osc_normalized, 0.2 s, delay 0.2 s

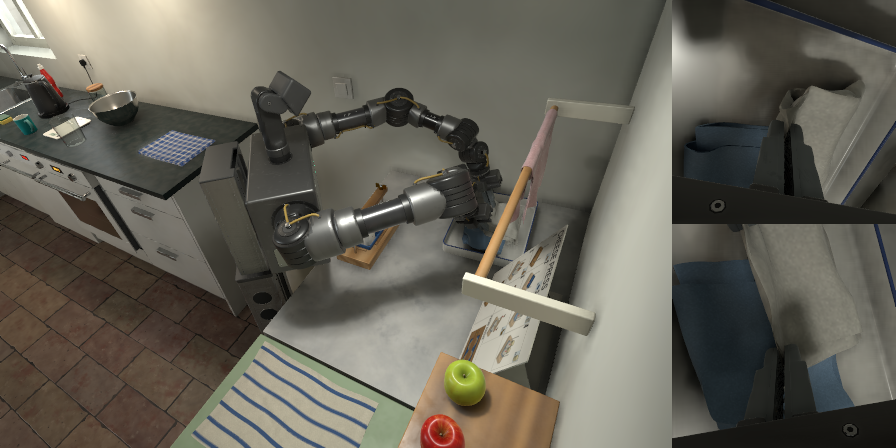R 650 -30 53, 52 12 -85, 74 -56 37, 4. L 718 75 53, 28 -28 -92, 79 -48 38, 3. Base. Camera 172 -985 1026, 0 75 -66, 98 -12 -14

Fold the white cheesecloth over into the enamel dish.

[-0.018, 0.015, -0.017, 0.016, 0.021, 0.008, 0.89, -0.022, 0.016, -0.020, 0.011, 0.023, 0.006, 0.91, 0.000, 0.000, 0.000]
